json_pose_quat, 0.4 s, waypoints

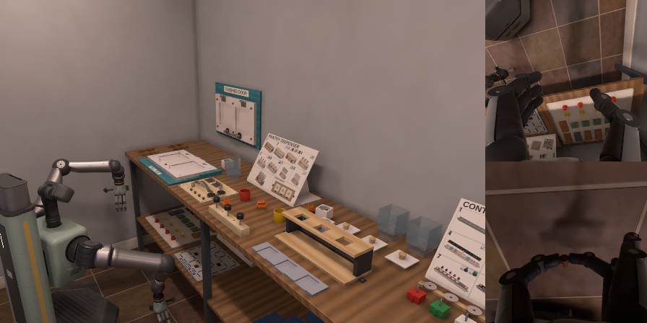R 418 -270 57, -1 0 -100, -34 -94 0, 9, tips 0 -17 129, 23 91 138, 0 10 130, -23 83 143. L 576 191 602, -1 0 -100, 63 77 -1, 76, tips 0 48 145, 23 -46 147, 0 -46 146, -23 -46 147. Base. Camera -740 -1662 1619, 78 54 -32, 57 -82 0
{"right": {"position": [0.418, -0.270, 0.057], "rotation": [0.001, -0.985, 0.173, 0.003], "gripper": 0.009, "thumb": [0.000, -0.017, 0.129], "index": [0.023, 0.091, 0.138], "middle": [0.000, 0.010, 0.130], "ring": [-0.023, 0.083, 0.143]}, "left": {"position": [0.576, 0.191, 0.602], "rotation": [0.006, -0.336, -0.942, 0.003], "gripper": 0.076, "thumb": [0.000, 0.048, 0.145], "index": [0.023, -0.046, 0.147], "middle": [0.000, -0.046, 0.146], "ring": [-0.023, -0.046, 0.147]}, "base": [0.000, 0.000, 0.000]}

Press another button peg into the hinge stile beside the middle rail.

{"right": {"position": [0.410, -0.267, 0.064], "rotation": [0.004, -0.985, 0.173, 0.001], "gripper": 0.000, "thumb": [0.000, -0.014, 0.127], "index": [0.023, 0.091, 0.139], "middle": [0.000, 0.005, 0.128], "ring": [-0.023, 0.082, 0.143]}, "left": {"thumb": [0.000, 0.048, 0.144]}}
